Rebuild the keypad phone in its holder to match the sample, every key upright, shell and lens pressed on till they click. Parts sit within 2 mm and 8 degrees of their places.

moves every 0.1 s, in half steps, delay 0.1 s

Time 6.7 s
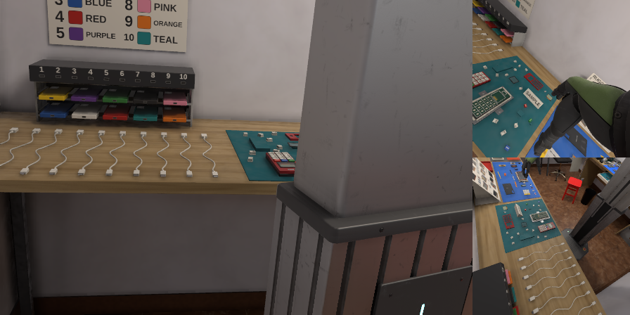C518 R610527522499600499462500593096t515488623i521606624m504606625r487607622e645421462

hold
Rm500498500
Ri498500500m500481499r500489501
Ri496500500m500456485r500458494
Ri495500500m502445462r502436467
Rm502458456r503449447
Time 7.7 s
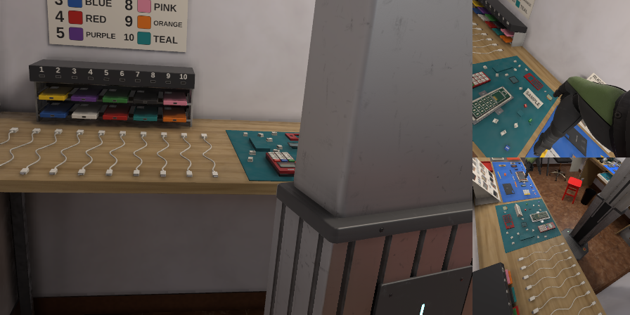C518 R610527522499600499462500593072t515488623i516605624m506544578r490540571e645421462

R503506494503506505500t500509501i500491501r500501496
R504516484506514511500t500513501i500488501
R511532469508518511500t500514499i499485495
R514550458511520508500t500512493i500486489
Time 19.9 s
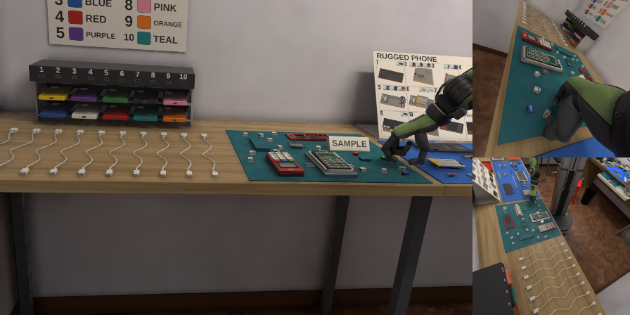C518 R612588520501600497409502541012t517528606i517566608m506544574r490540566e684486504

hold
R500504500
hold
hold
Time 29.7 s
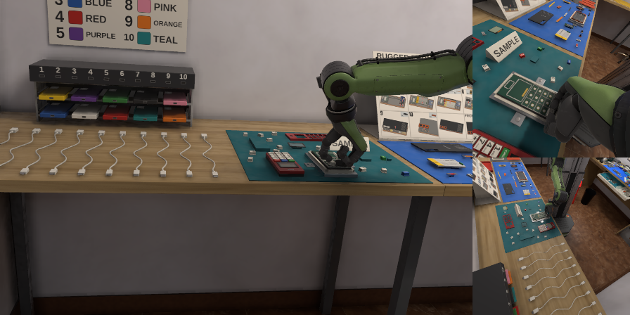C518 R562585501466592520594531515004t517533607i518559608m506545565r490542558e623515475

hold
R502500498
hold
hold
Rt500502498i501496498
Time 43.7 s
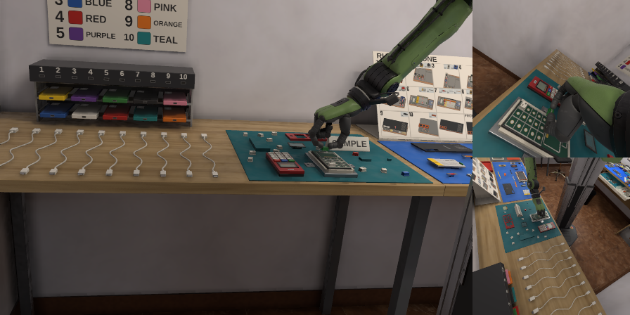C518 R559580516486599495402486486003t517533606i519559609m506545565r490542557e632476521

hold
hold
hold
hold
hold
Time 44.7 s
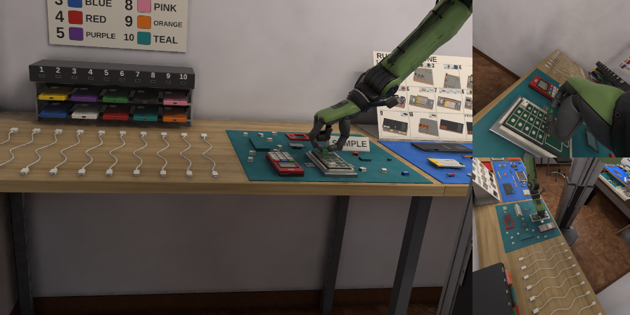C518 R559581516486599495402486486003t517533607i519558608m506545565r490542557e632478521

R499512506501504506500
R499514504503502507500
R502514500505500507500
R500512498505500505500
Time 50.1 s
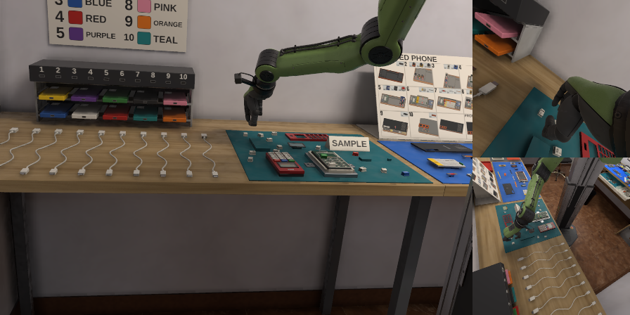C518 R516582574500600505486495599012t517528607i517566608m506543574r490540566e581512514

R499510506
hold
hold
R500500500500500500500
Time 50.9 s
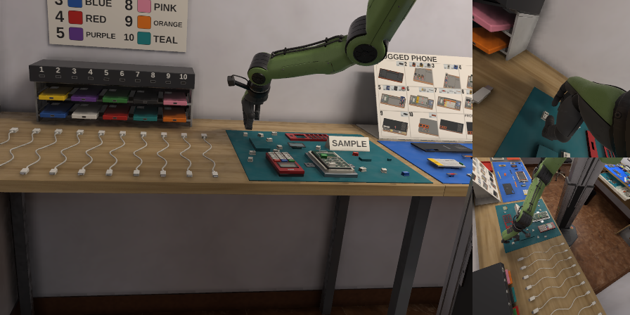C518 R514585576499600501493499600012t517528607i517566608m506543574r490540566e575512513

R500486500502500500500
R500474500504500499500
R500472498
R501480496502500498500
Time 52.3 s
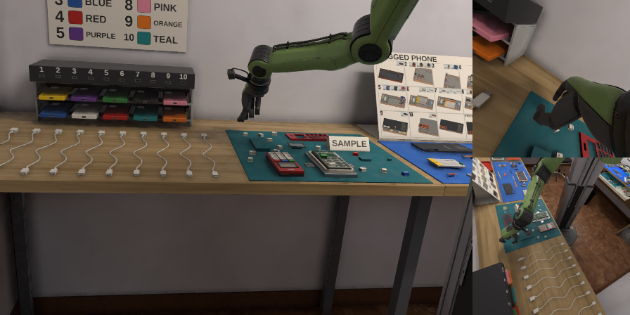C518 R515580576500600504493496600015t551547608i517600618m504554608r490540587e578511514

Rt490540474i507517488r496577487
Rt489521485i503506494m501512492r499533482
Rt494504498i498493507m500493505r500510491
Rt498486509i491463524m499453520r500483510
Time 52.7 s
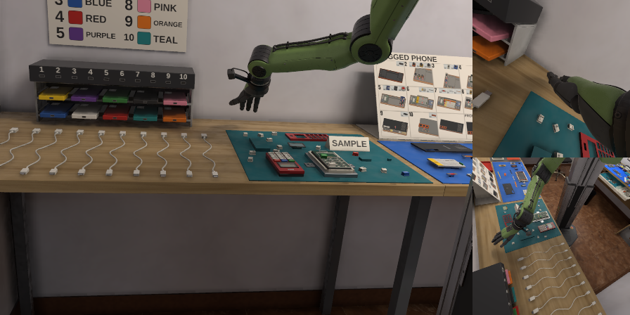C518 R515580576500600504493496600027t559602574i526639601m504650606r483639604e578511514

Rt490470515i491429527m500412499r504430514
Rt478458510i495421515m502411468r507404481
Rt469456497i499447502m503444453r506424455
Rt476469494i501478497r504468452
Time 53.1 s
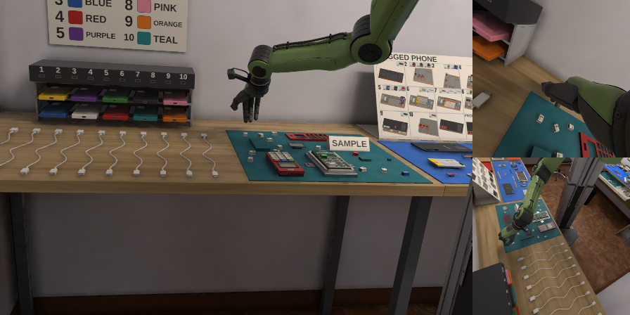C518 R515580576500600504493496600000t547577588i516576629m504561611r486572615e578511514

Rt485483494i500493498
Rt493494498m500499494r500500492
R505498495500502500500t497498499i500496499r500500497
R522498475498510500500
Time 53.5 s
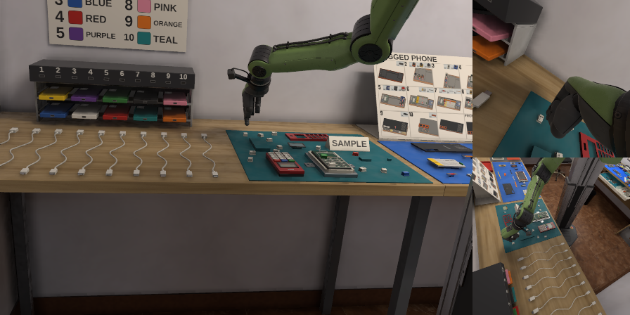C518 R515580576500600504493496600000t523545581i517550625m506544578r490540567e578511514

R542498450498520500500t499499499
R559498430496528499500
R567498419496534501500
R570500413496536501500
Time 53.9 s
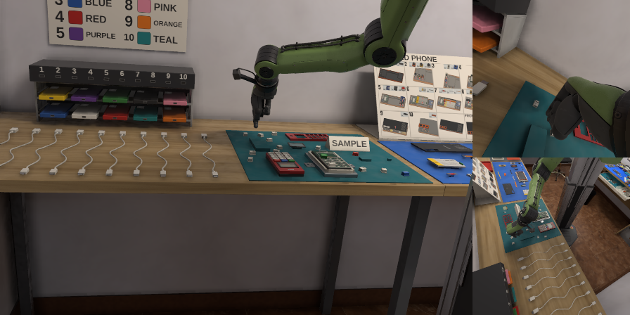C518 R523579566501600502506498600000t521544580i517548625m506544575r490540566e587512513

R572502414496538501500
R572502414498538502500
R570500411498538502500
R570498411498538502500
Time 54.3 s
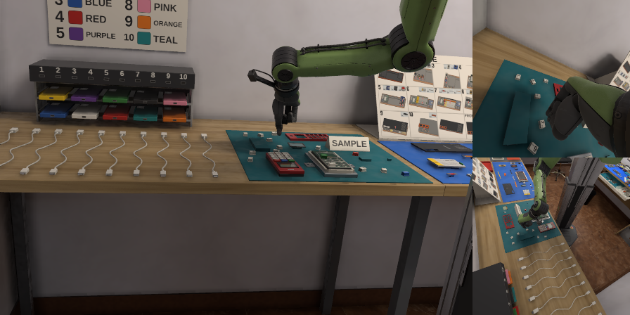C518 R538579548499600500533500594000t521544580i517548625m506544575r490540566e600513508

R570498411498538502500
R568500413498538500500
R565500417498538500500
R552498435498532500500
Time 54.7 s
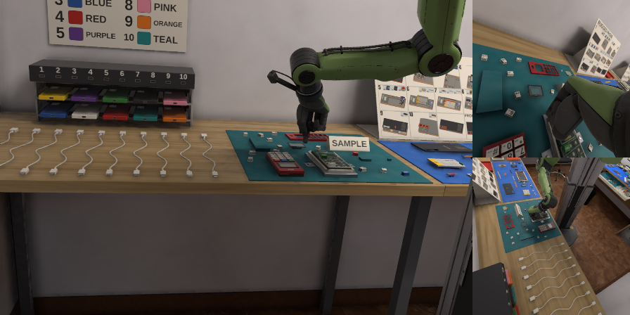C518 R553578529497600500558502582000t521544580i517548625m506544575r490540566e611514501

R537498455500522500500
R518500476500512500500
R505502491
hold
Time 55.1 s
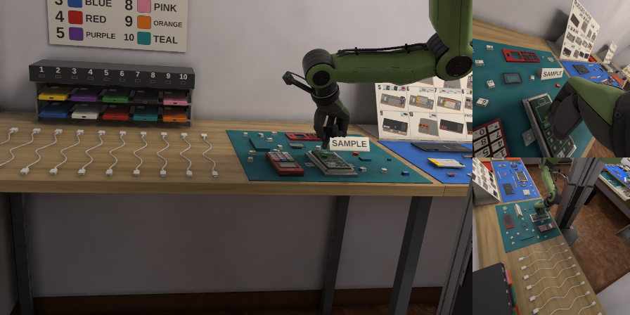C518 R561577519496600501571502570000t521544580i517548625m506544575r490540566e616515496

hold
hold
hold
hold
R498512498498500500500
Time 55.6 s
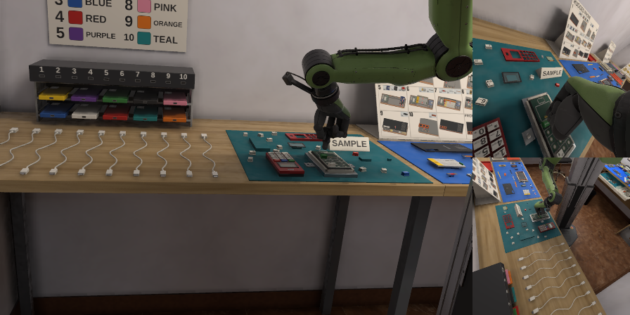C518 R561578519497600500571502570000t521544580i517548625m506544575r490540566e616515496

R498520498496500499500
R500518498
R500510498
hold
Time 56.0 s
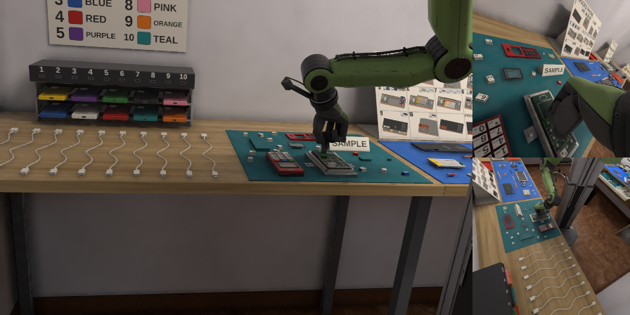C518 R561581519497600498571503570000t521544580i517548625m506544575r490540566e615516495

R500502500
R500500498500500500500
R501500496
R501500494500500502500
R499498494
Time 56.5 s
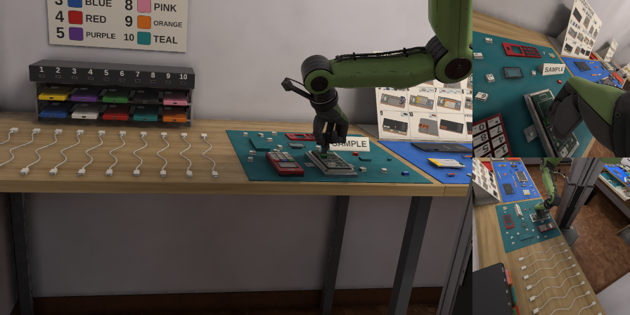C518 R561581518497600498571504570000t521544580i517548625m506544575r490540566e615516494

R499498494
R499498496498500500500
hold
hold
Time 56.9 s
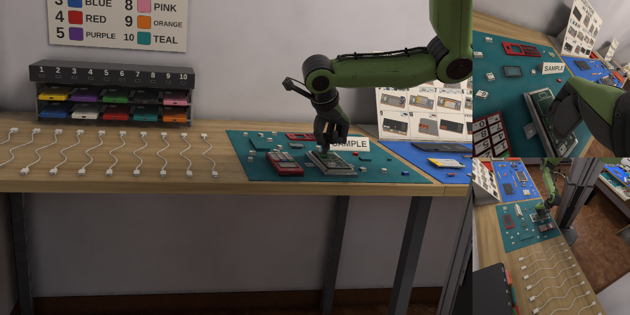C518 R561581517496600497571505570000t521544580i517548625m506544575r490540566e616516494

R500496500500500500500
R500492500
R498484502502500498500
R498478502
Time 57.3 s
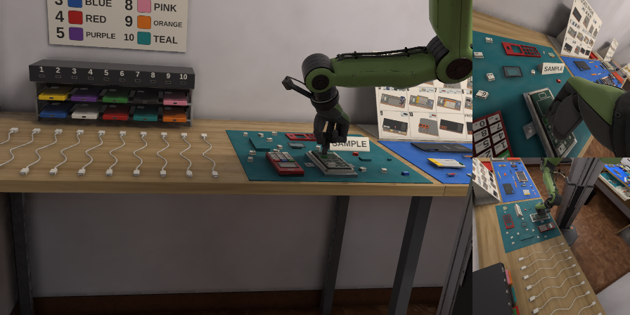C518 R561580517496600498571504570000t521544580i517548625m506544575r490540566e616516494

R498484502502500500500
hold
hold
hold
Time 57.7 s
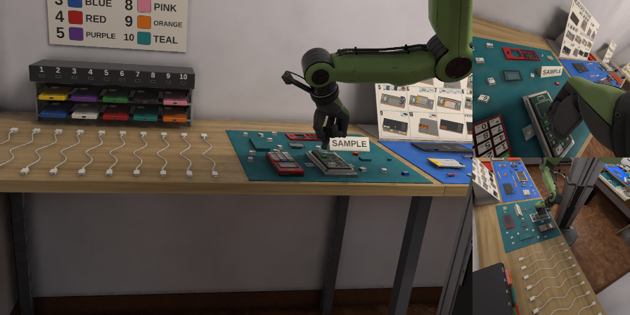C518 R561577518496600499571503570000t521544580i517548625m506544575r490540566e616516495

hold
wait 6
R500490498
R502484498502500498500
R502488500
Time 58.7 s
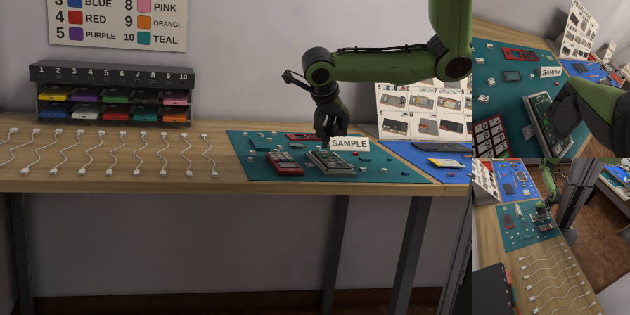C518 R561576517497600499571503570000t521544580i517548625m506544575r490540566e616515495

hold
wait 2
Rt500500502i500502501
Rt499498518i498517504
Rt496481538i497537503
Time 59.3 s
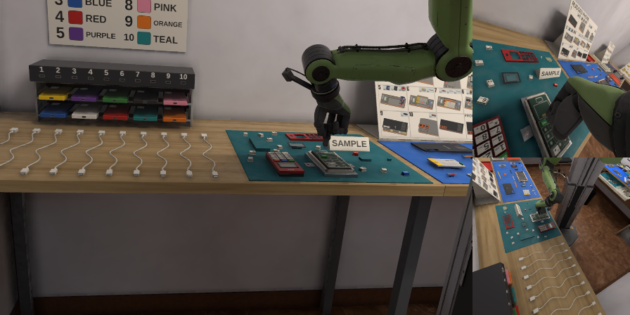C518 R561575517497600500571502570000t521544585i517552626m506544575r490540566e616515496

Rt495458541i498549499
Rt495448525i500541496
Rt498463507
Rt499482498
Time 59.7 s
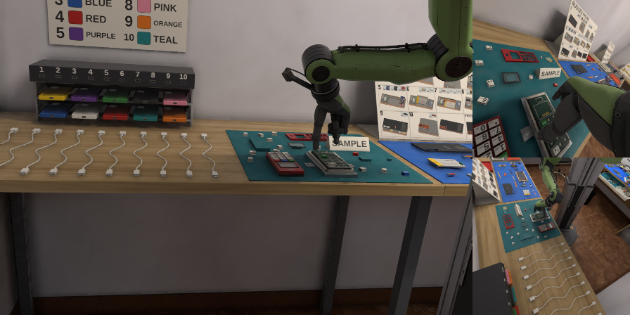C518 R561575518497600500571502570057t516500626i515601625m506544575r490540566e616515496

Rt500493498
hold
hold
R480504525500488500500t500504501i500496501
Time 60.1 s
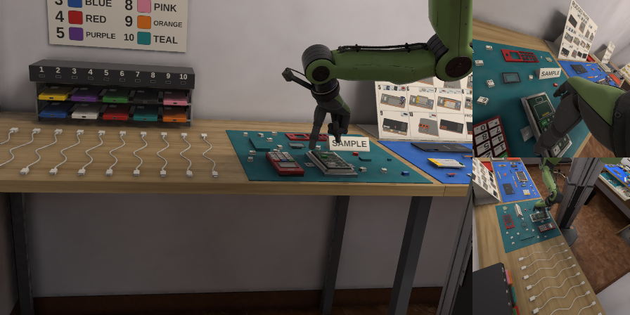C518 R561575518497600500571502570071t515488623i515605624m506544575r490540566e616515496

R458508554500474502500t500514501i500485501
R438512574502466502500t500516499i500483497
R431516583500464502500t500513496i500486493
R428516586502462502500t500510491i501487483
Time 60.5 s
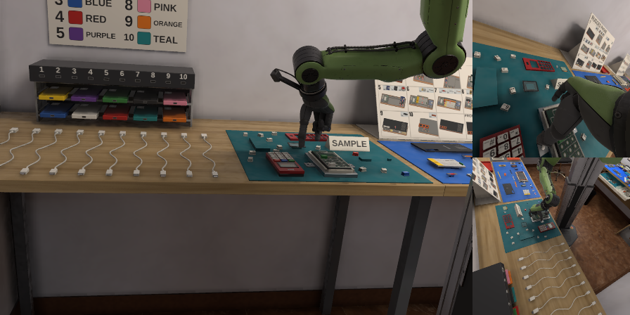C518 R551577530496600499556502583048t515503624i515588623m506544575r490540566e611515501

R430514587502462502500t501511484i501489486
R435512585504462503500t501510486i501490491
R437512586504462503500t501511491i501490498
R436512588504462501500t500510497i500495500
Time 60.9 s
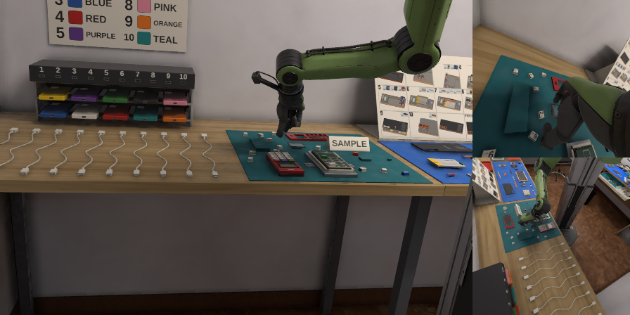C518 R537581548496600500531502595028t517516608i516574608m506544575r490540566e601514507

R432510589506464501500i500495500
R432512589506464503500t499500499i500499499m500500499
R435514585505466505500t500499499i501496498m500500497r500501498
R449510567505474505500t501500500i500497500m500500499r500501500
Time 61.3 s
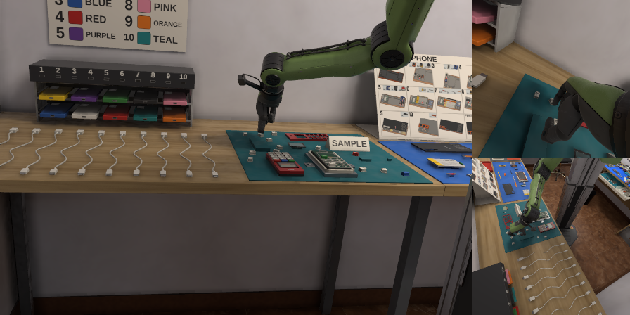C518 R520585569495600502502498600018t516522606i517568607m506544574r490540566e585513512

R465504545505482505500t501503501m500500501
R484498524504490503500t501504501r500500501
R497496508t500501500i500499500m500500501
Rt500502499i501497499m500500498r500500499
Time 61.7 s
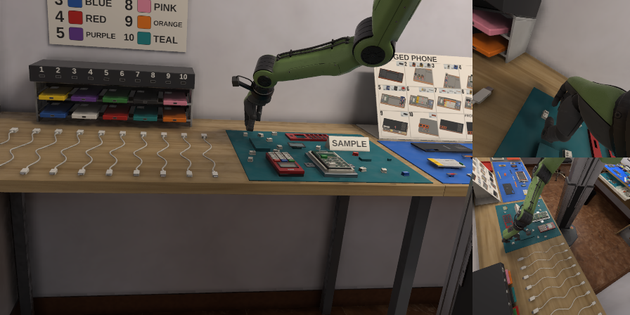C518 R515585576493600503493496600014t517525607i517566608m506543574r490541566e579512513

R502500500t499500499i500499499m500501500r500499500
Rt500503499i500497499m500500499r500500499
Rt500501500i499502500m500500501r500500501
hold
Rm500500501
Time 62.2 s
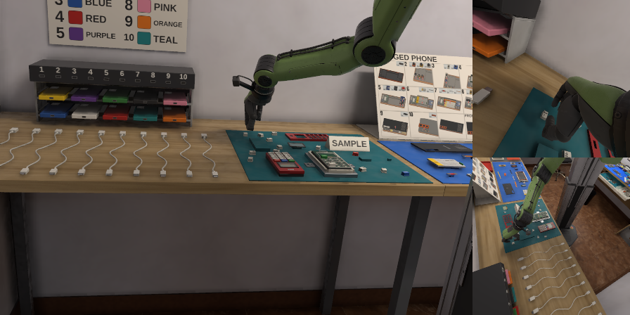C518 R515585576493600503493496600012t517527606i518565607m506544573r490540566e579512513

hold
hold
R496516499498500502500
R492530499496500501500
R494528499496500501500
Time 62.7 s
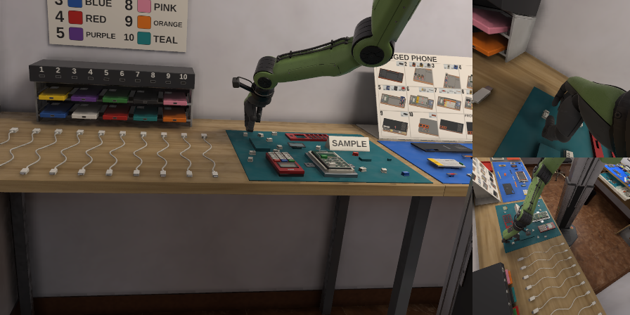C518 R515588576492600502493497600013t517527606i517567607m506544574r490540566e578512513

R496516499
R500508500
R500500500500500500500
hold
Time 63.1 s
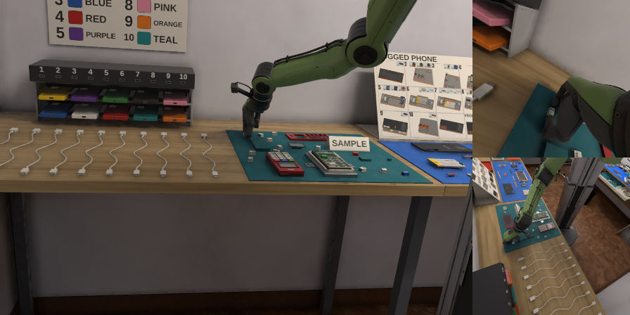C518 R514591576492600500493499600013t517527606i517567607m506544574r490540566e575513512

hold
R502500500t500504500i500496500
hold
Rt500504500i500496500
Ri500495500
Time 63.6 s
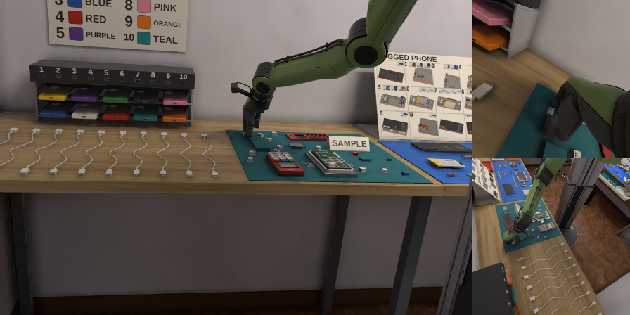C518 R514591576492600501493499600009t517530606i518564607m506544574r490540566e575513512

Rt500502500
Rt500502500i500495500
Rt500503500i500495500
Rt500498500i500499500
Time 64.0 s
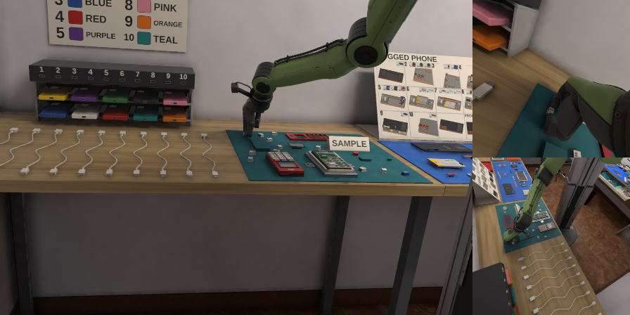C518 R514591576492600501493499600004t517533606i518559608m506544574r490540566e575513512

Rt501501499i501498498m500500499r500500499
Rt501503498i501497497m500500497r500500497
hold
Ri500496499m500500497r500500497
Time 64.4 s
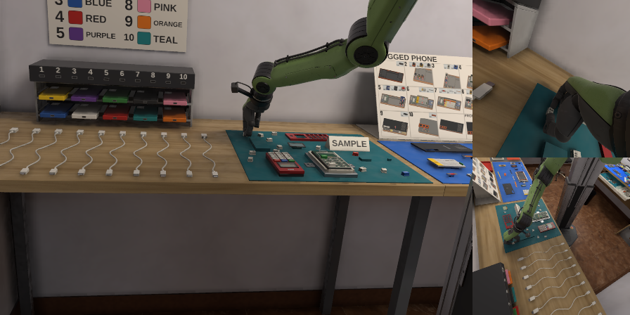C518 R514591576492600501493499600003t518533606i519559607m506544572r490541564e575513512

Rm500500497r500500497
Rm500500497
Rm500500497r500500497
R500500500
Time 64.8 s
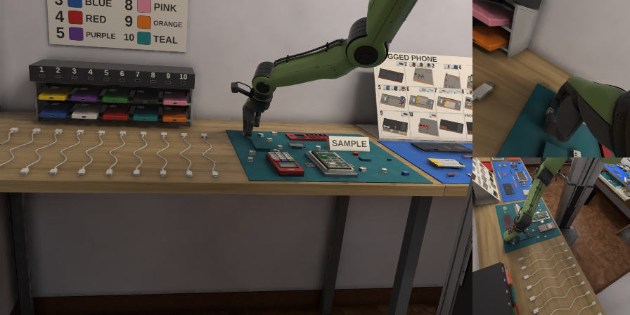C518 R514591576492600501493499600003t518533606i518559608m506544569r490541561e575513512

R500490500m500500497r500501497e500490500
R500476500e500476500
R500466500e498464500
R500466500e498466500
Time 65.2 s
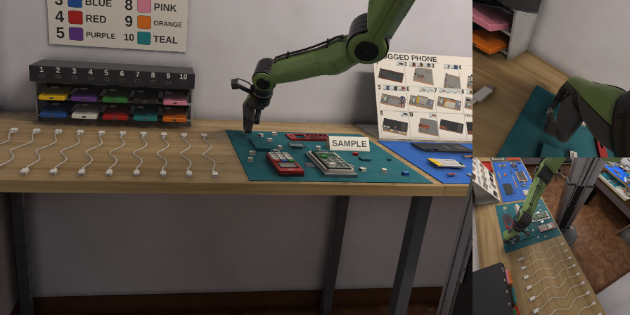C518 R514587576492600501493499600003t518533606i518559608m506544565r490541558e575510512

R500478500e500478500
R500494500
hold
hold
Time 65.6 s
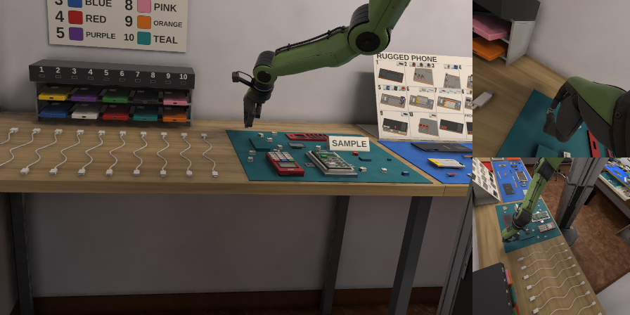C518 R514584576492600500493499600003t518533606i518559608m506544565r490542558e575505512

hold
R502498498500498500500
R508500489504488501500
R515500478506478499500
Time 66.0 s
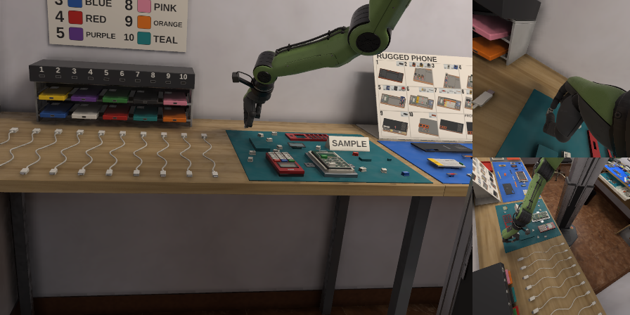C518 R514584575492600501492498600003t518533606i518559608m506544565r490542558e575506512

R523498469508470499500
R525496465510464501500
R526498461508462501500
R524498461508464501500
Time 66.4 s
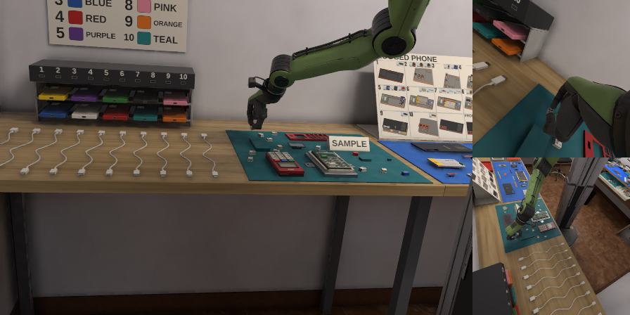C518 R520583569491599506465492593003t518533606i518559608m506544565r490542558e592506511

R526500459506464503500
R529498458506462503500
R529498458506462501500
R527498457506462501500
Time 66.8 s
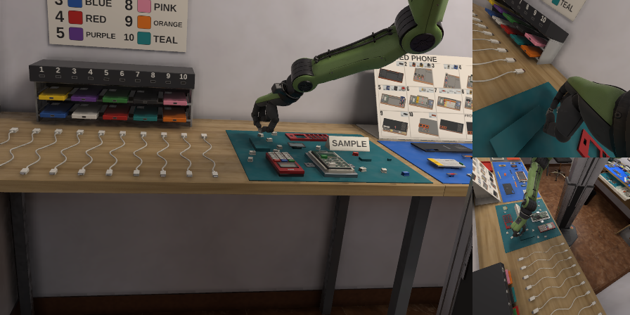C518 R525582561489599507444487582003t518533606i518559608m506544565r490542558e602503512

R529498458504462501500
R533500456504464501500
R533500454504464501500
R533500452504462503500t499503498i501496497m500501499r500501499
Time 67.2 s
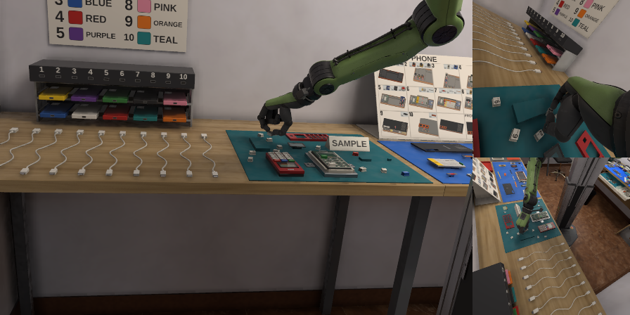C518 R531582553486599508424485563003t518533606i518559608m506544565r490542558e613498513

R533498452504462503500
R536496451504462501500
R536496449504462501500
R538494447504462501500
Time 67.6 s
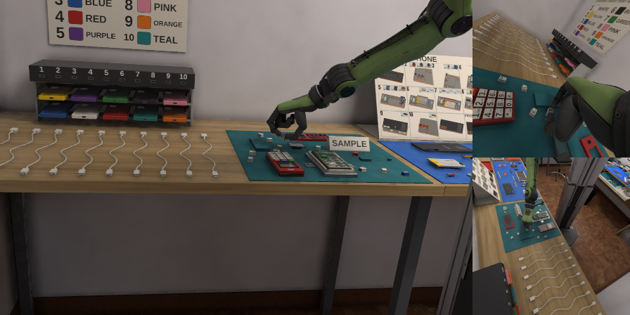C518 R538582543483598507409482538004t517533606i518559608m506545564r490542557e621492514

R540494447504464501500
R542494446504462503500
R545496444505462505500
R547494442505462505500
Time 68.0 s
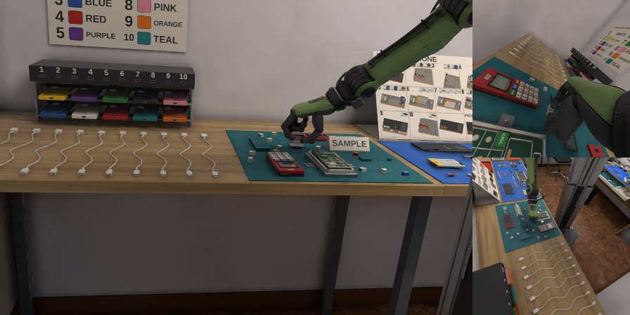C518 R546581531480598505403480510004t517533606i518559608m506545564r490542557e627487514

R550494437507464507500
R552496433507466509500
R547496440505474509500
R537496457505482509500
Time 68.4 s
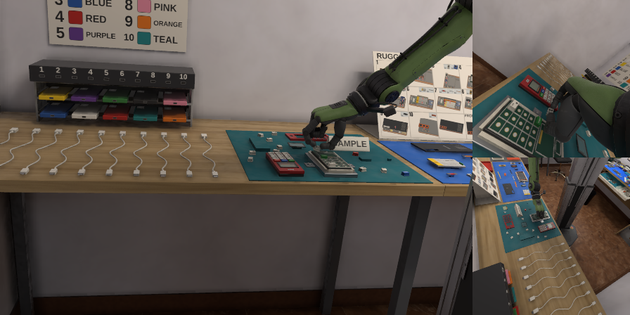C518 R557580516472596505405473482004t517533606i518559608m506545564r490542557e636482510

R520498477501490504500
hold
hold
hold
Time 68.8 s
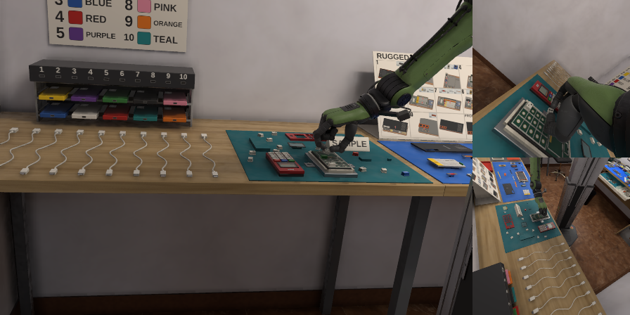C518 R559580513470595504407472478004t517533606i518559608m506545564r490542557e638482509

hold
hold
hold
R500500500
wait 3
R500506500501506496500
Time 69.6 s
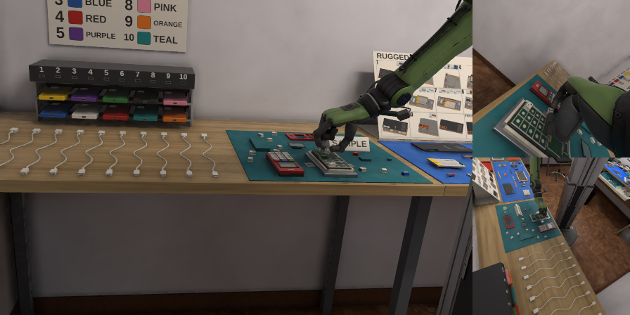C518 R559579514470595504407472478004t517533606i518559608m506545564r490542557e638481509

R502514500501510490500
R502516498503508494500
R500514498504504501500
R500512498504502503500
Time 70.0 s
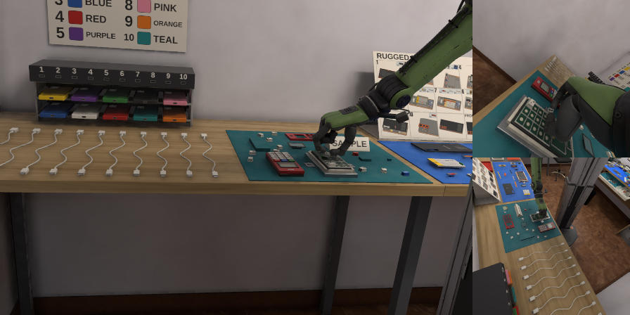C518 R560582514474596507405475483004t517533606i518559608m506545564r490542557e638483507

R500510498504500503500
hold
R500502500
R502500498
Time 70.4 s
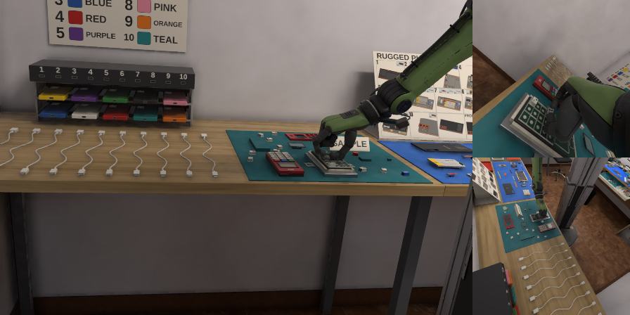C518 R560584513472596509405474483004t517533606i518559608m506545564r490542557e638485504

R505500497
hold
hold
R500500500
